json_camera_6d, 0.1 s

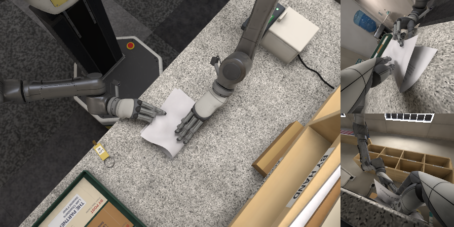R -33 -2 951, 92 26 28, 29 0 -96, 4, tips 16 36 135, 17 65 136, 7 47 80, -11 44 71. L 119 19 954, 16 47 87, 81 -57 16, 40, tips 30 -105 101, 29 -155 104, 5 -166 110, -19 -156 105. Camera 953, -1 -23 -97
{"right": {"position": [-0.033, -0.002, 0.951], "rotation": [0.245, -0.967, 0.073, 0.292, 0.002, -0.957], "gripper": 0.004, "thumb": [0.016, 0.036, 0.135], "index": [0.017, 0.065, 0.136], "middle": [0.007, 0.047, 0.080], "ring": [-0.011, 0.044, 0.071]}, "left": {"position": [0.119, 0.019, 0.954], "rotation": [-0.569, -0.673, 0.472, 0.806, -0.569, 0.162], "gripper": 0.040, "thumb": [0.030, -0.105, 0.101], "index": [0.029, -0.155, 0.104], "middle": [0.005, -0.166, 0.110], "ring": [-0.019, -0.156, 0.105]}}

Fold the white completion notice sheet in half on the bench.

{"right": {"position": [-0.033, -0.002, 0.952], "rotation": [0.236, -0.969, 0.070, 0.278, -0.002, -0.961], "gripper": 0.005, "thumb": [0.016, 0.035, 0.135], "index": [0.017, 0.065, 0.136], "middle": [0.007, 0.047, 0.080], "ring": [-0.011, 0.044, 0.070]}, "left": {"position": [0.126, 0.024, 0.953], "rotation": [-0.572, -0.678, 0.461, 0.806, -0.569, 0.164], "gripper": 0.040, "thumb": [0.031, -0.104, 0.101], "index": [0.029, -0.155, 0.104], "middle": [0.005, -0.166, 0.110], "ring": [-0.019, -0.156, 0.105]}}
